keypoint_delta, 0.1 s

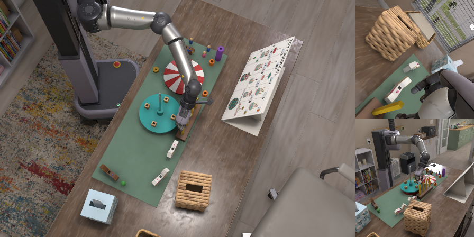R 81 1501 540, 0 100 0, -42 0 -91, 26, tips 12 13 104, 13 66 106, 6 37 62, -8 33 55. Base. Camera 1671, 3 93 35, 100 -4 0

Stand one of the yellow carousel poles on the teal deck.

R500503500498500495502500503t500502500i500498500m500499499r500500499 B500500500
